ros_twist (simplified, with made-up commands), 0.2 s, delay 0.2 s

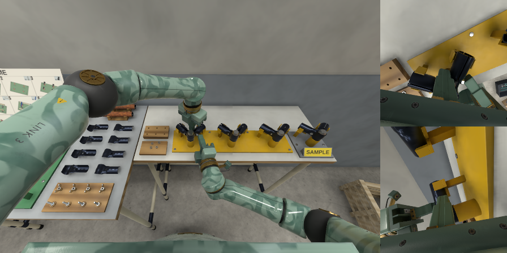R 491 -45 69, 98 18 -7, -9 10 -99, 0. L 535 -7 85, 2 0 -100, -64 -77 -1, 0. Base. Head 0 50. Camera 124 1 584, 64 0 -77, 0 -100 0

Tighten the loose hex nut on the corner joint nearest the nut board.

right_twist: {linear: {x: -0.007, y: 0.013, z: 0.022}, angular: {x: 0.00, y: 0.00, z: 0.00}}
right_gripper: {position: 0.000}
left_twist: {linear: {x: 0.000, y: 0.000, z: 0.000}, angular: {x: 0.00, y: 0.00, z: 0.00}}
left_gripper: {position: 0.000}
cmd_vel: {linear: {x: 0.000, y: 0.000}, angular: {z: 0.00}}
head: {pan: 0.00, tilt: 0.00}
